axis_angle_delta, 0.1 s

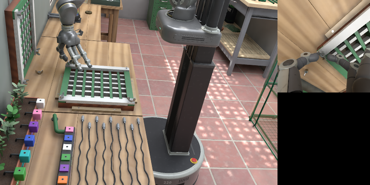R 608 42 843, -5 5 -100, -72 69 7, 23, tips 0 -26 158, 30 125 157, 0 20 160, -30 122 160. Base. Camera 484 1468 1600, -16 -83 -54, -99 10 13

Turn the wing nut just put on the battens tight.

position: 0.0 0.0 -0.7; rotation: 0.20 -0.97 0.14 0.1; gripper: 1.0; thumb: 0.0 1.0 0.0; index: 0.0 0.0 0.0; middle: 0.0 -0.5 0.0; ring: 0.0 0.4 -0.3
base: 0.0 0.0 0.0
